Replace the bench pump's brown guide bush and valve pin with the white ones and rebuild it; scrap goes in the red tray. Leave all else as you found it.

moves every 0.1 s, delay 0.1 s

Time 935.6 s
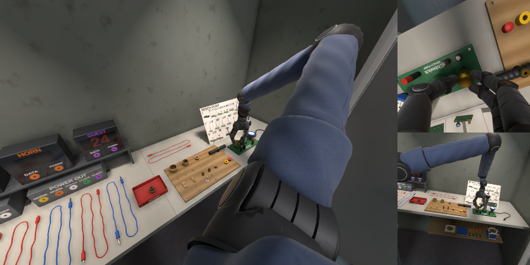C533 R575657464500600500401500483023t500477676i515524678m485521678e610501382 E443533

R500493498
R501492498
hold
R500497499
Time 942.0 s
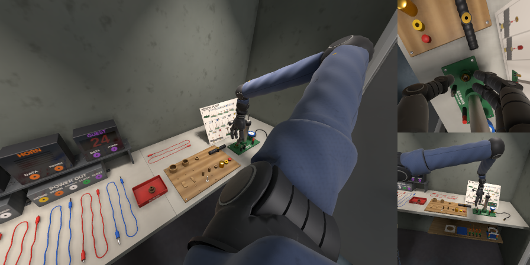C533 R572652463500600499480501598040t500468676i515531678m485530678e618509378 E443533

hold
hold
R500498499
hold
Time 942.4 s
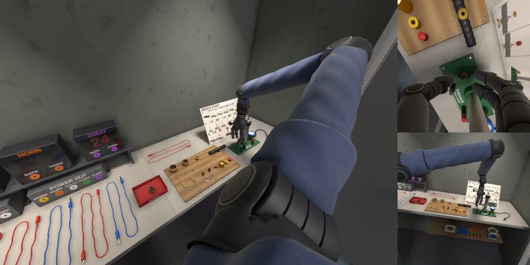C533 R572652463500600500480500598040t500468676i515531678m485530678e618509379 E443533

R500503499t500504500i500495500m500496500
R500511499
R500518499t500504500m500496500
R500519499t500504500i500495500m500496500
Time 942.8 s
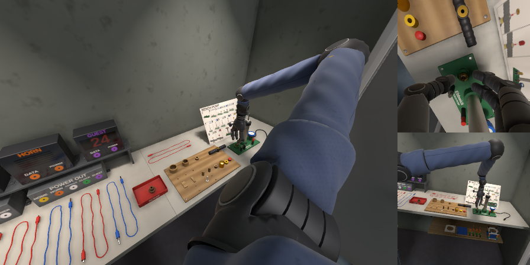C533 R572657464500600500479500598033t500472676i515527678m485527678e618512380 E443533

R500515498t500504500i500496500m500496500
Rt500501500i500500501m500499500
R501499498501501500500t500502500i500498500m500498500
Rm500498500
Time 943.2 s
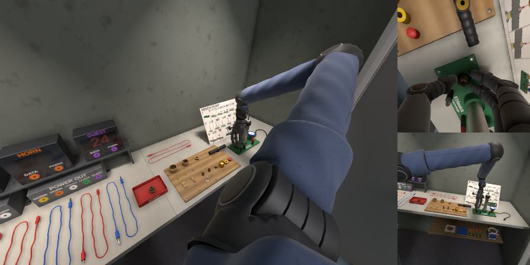C533 R572661463500600500480500598027t500474676i515524678m485524678e617514381 E443533

Rm500499500
Rt500503500m500495498
Rt500506498
Rt500506498m500495498
R500498499t500506498m500495498
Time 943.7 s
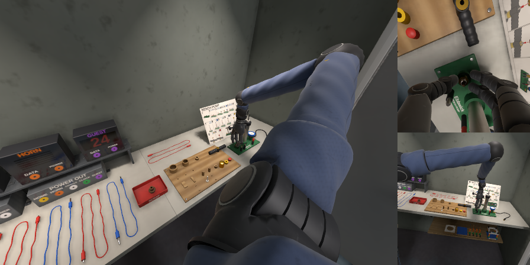C533 R572661463500600500480500598020t500479675i515523678m485520676e617514381 E443533

Rt500505499
Rt500504499m500495498
Rt500504499m500496498
Rt500504499m500496498
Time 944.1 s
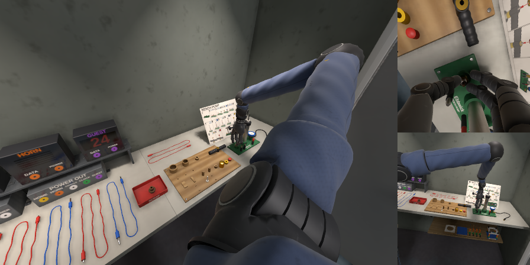C533 R572661463500600500480500598012t500484674i515523678m485515674e617514381 E443533

Rm500496498
hold
hold
R500491499
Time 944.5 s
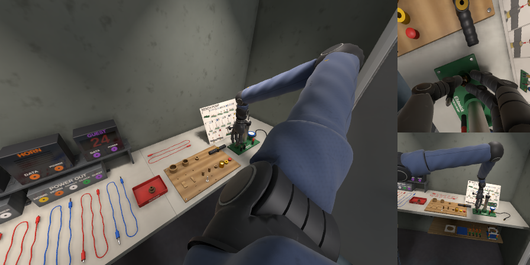C533 R572661463500600500480500598011t500486674i515523678m485515674e617514381 E443533

R500483499
R500478498
R500478498
R500480498
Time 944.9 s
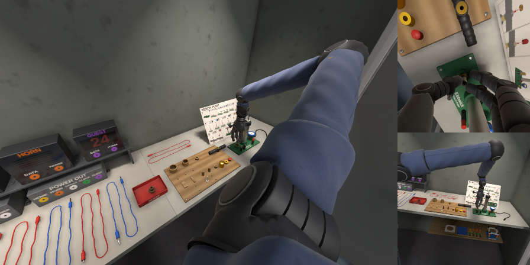C533 R572654463500600501480499598011t500486674i515523678m485514674e618510379 E443533

R500484499
R500490499
hold
hold
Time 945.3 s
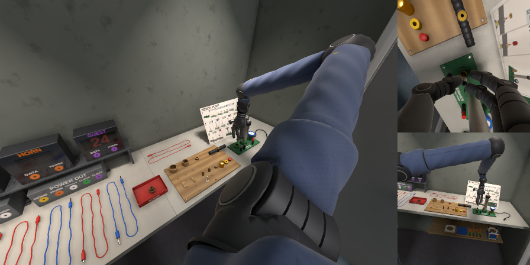C533 R572649463500600500480500598011t500486674i515523678m485514674e619508378 E443533

hold
hold
R490496495500497500500
R479494490500494500500
R469493485500492500500
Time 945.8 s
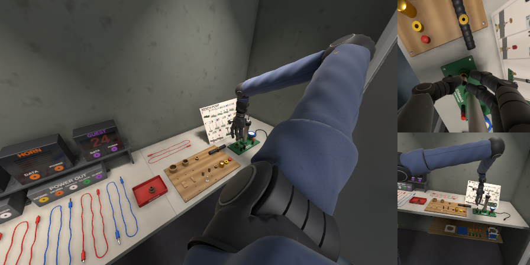C533 R568648462500600500476500597011t500486674i515523678m485514674e618508378 E443533

R461492482500490500500
R457492481499489500500
R455493480499489500500
R455495480500489500500
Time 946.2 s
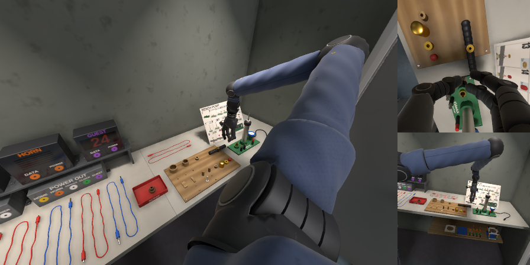C533 R549646454500600500461500592011t500486674i515523678m485514674e616509381 E443533

R455497480500489500500
R455500480500489500500
R455503480500489501500
R456506480499491501500e489532519
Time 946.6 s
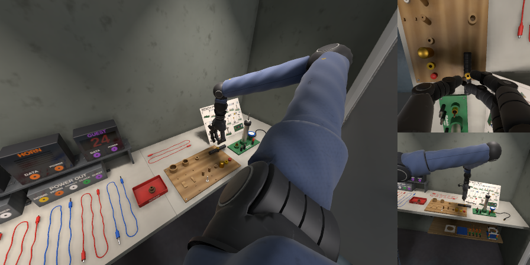C533 R530646445500600501446500584011t500486674i515523678m485514674e612516387 E443533

R457510481499494500500
R462519484500497500500
R471526487
R484528492
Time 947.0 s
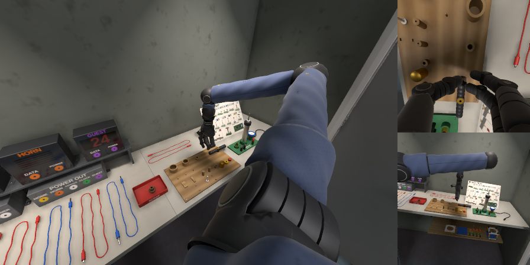C533 R513655438500600500441500581011t500486674i515523678m485514674e606532395 E443533

R495525496
R500518498
R501510498
R500503499
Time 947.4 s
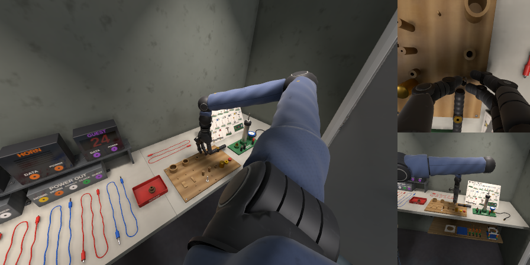C533 R512664437500600500441500581011t500486674i515523678m485514674e604537397 E443533

R500500499
hold
R500498499
Rt500502499m500497499
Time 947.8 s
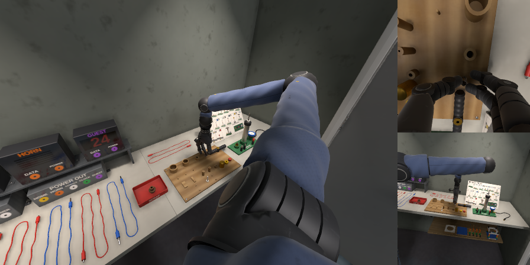C533 R512664438500600500441500581010t500486674i515523678m485514674e604537397 E443533

Rt500501500m500499500
Rt500499500i500501500m500501500
Ri500499500
hold
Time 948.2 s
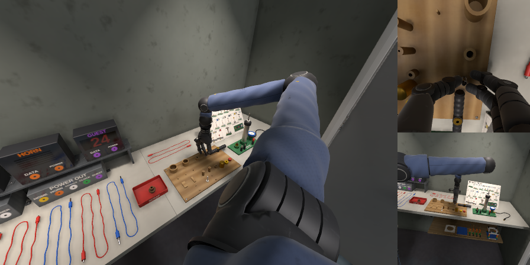C533 R512664438500600500441500581012t500485674i515523678m485516674e604537397 E443533

hold
hold
hold
R500496499
R500487498
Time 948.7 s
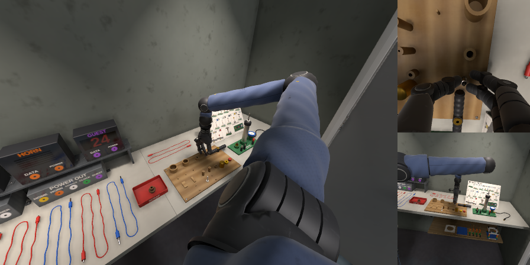C533 R512664438500600500441500581012t500484674i515522678m485516674e604537397 E443533

R502477499
R513470503500502500500t500495501m500501502
R525470508500504500500t500494502m500504503
R536476513500506500500t500494502m500505503
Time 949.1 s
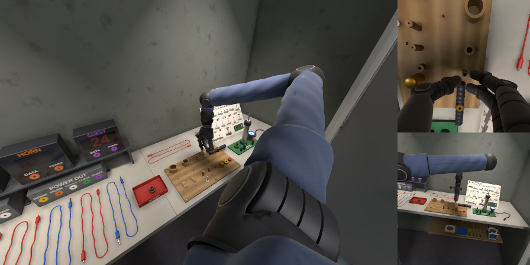C533 R518653440500600500443500582016t500481675i515522678m485517675e608527393 E443533

R542484517500508500500t500496501m500504502
R546490518500509500500t500497501
R547493518500510500500m500502501
R547495518500510500500
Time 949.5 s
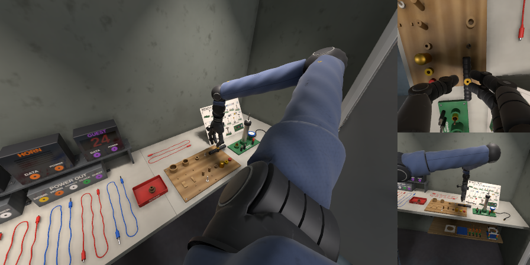C533 R537648448500600500455500589022t500477676i515522678m485521677e613514385 E443533

R546498518500509500500
R546501518500509500500
R546503517501509500500
R545504517501509500500
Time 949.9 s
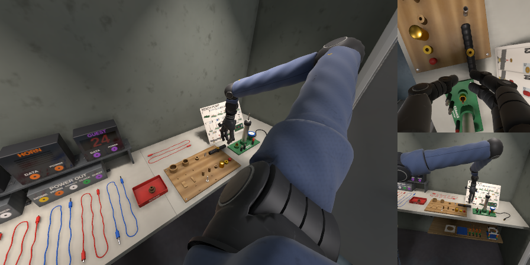C533 R557649457500600500468500595022t500477676i515522678m485522678e616509380 E443533

R542504516501509500500
R533504512500508499500
R522503508500506499500
R511501503
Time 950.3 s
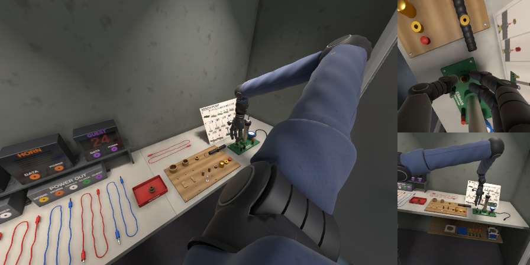C533 R572652463500600499480501598022t500477676i515522678m485522678e617509379 E443533

hold
R500497498501500500500
hold
hold
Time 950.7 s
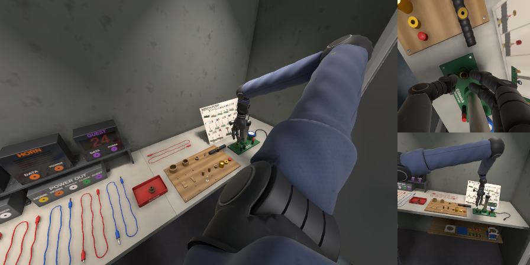C533 R573652463500600500480500598022t500477676i515522678m485522678e618508378 E443533

hold
hold
R499499499
hold
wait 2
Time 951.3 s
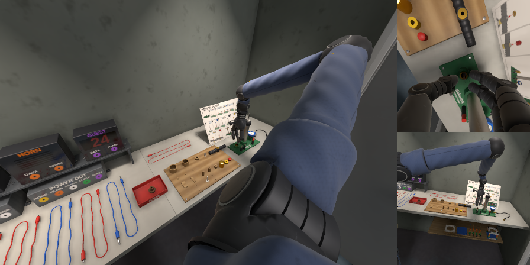C533 R572652463500600500480500598022t500477676i515522678m485522678e618508379 E443533

R500506499
R499514499
R499517499
R500515499
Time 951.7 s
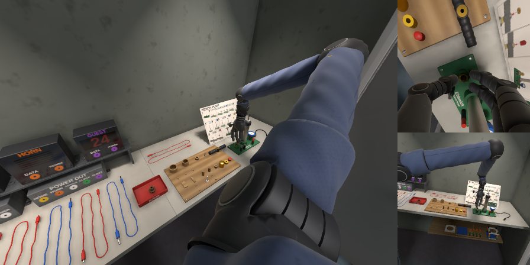C533 R572657464500600500480500598022t500477676i515522678m485522678e617511380 E443533

R500508498
hold
hold
hold
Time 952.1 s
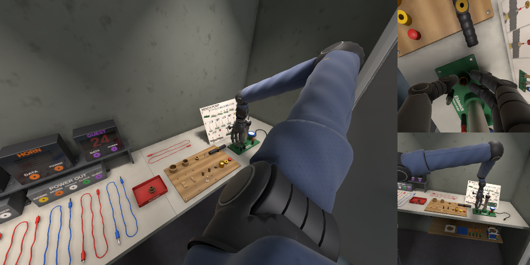C533 R572660463500600500480500598022t500477676i515522678m485522678e617512381 E443533

Rt500502501m500498500
Rt500507497m500495498
Rt500507497
Rt500507497m500495498
Rt500505498m500495498
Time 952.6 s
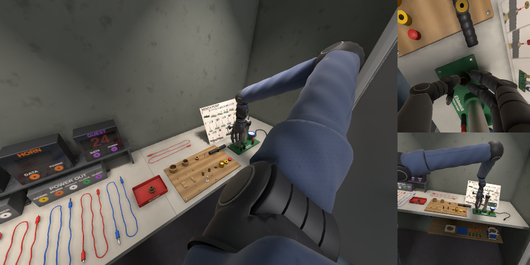C533 R572660463500600500480500598014t500483674i515522678m485517676e617512381 E443533

Rt500504499
Rt500504499m500496498
Rt500504499m500496498
Rt500504499m500496498
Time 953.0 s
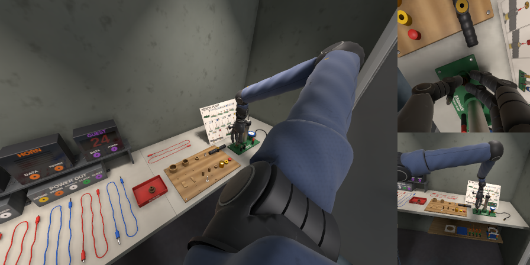C533 R572660463500600500480500598007t500488673i515522678m485513674e617512381 E443533

Rt500504499m500496498
Rm500496498
Rt500502500m500496498
hold
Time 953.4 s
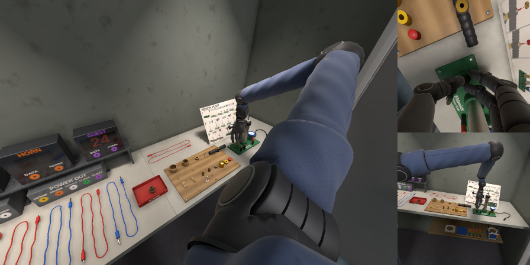C533 R572660463500600500480500598003t500491672i515522678m485511673e617512381 E443533

hold
R501498499
hold
hold
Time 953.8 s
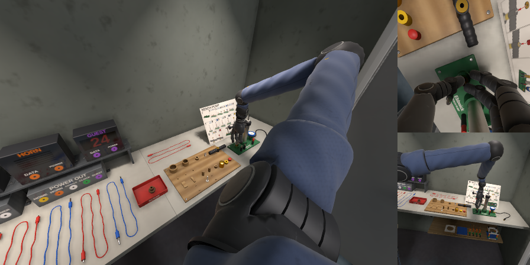C533 R572660463500600500480500598003t500490673i515522678m485511673e617512381 E443533

hold
R500491498
R500483498
R501478498
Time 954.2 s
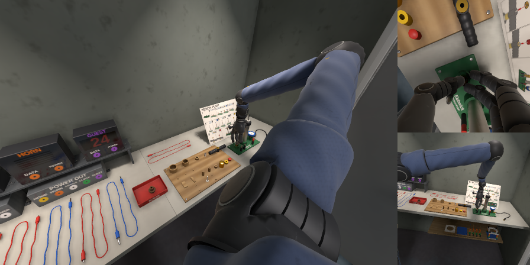C533 R572658463500600500480500598003t500490673i515522678m485511673e617511380 E443533

R501478498
R500480499
R500484499
R500491499
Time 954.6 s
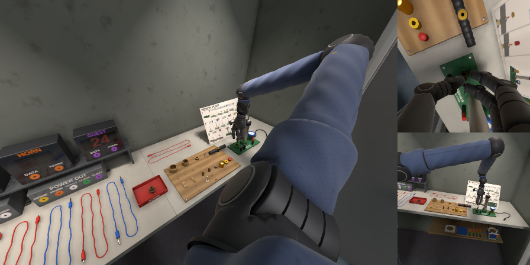C533 R572649464500600500480500598003t500490673i515522678m485511673e618507378 E443533

hold
hold
hold
hold
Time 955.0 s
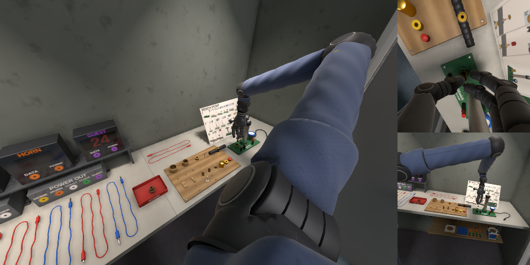C533 R572648463500600500480500598003t500490673i515522678m485511673e618507377 E443533

Re495499504
Re490494506
Re488491506
Re487490506
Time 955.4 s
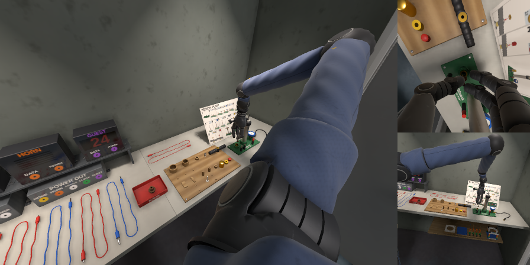C533 R572648463500600500480500598003t500490673i515522678m485511673e615503378 E443533

Re487491506
Re488492506
Re487491506
Re486491506
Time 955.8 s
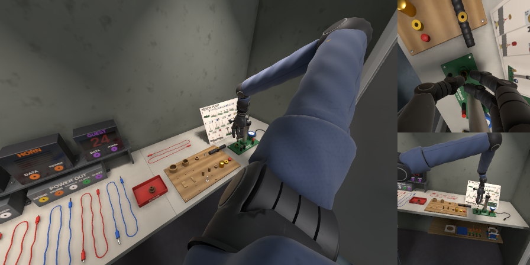C533 R572648463500600500480500598003t500490673i515522678m485511673e610497379 E443533

Re486492506
Re487493506
R500498499e486493507
Re485493507
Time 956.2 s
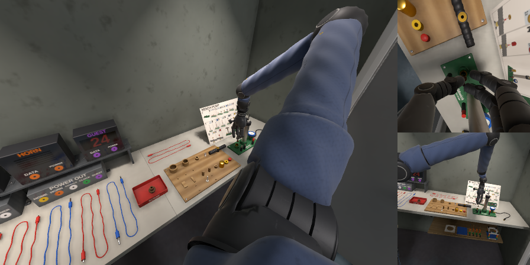C533 R572648464500600500480500598003t500490673i515522678m485511673e604491380 E443533

Re488496506
R500498498
hold
hold
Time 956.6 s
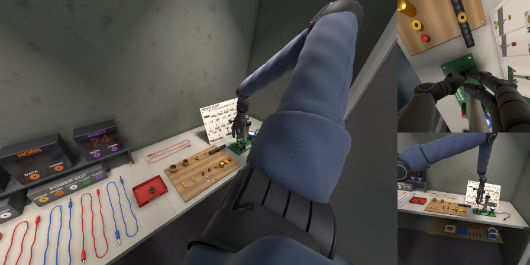C533 R572648463500600500480500598003t500490673i515522678m485511673e601488381 E443533

R491498493
R479498486
R469498479501497500500
R462498473501495501500e497499501
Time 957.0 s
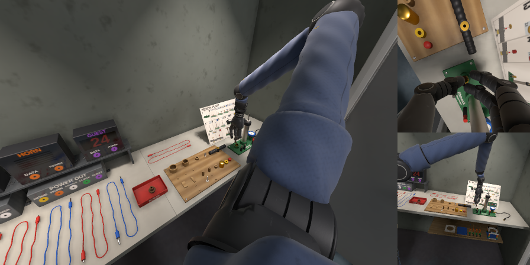C533 R564648458500600501479499598003t500490673i515522678m485511673e601487380 E443533

R459498471501493501500
R458498471502492501500
R458498471502491501500
R458498470502491501500e496502505
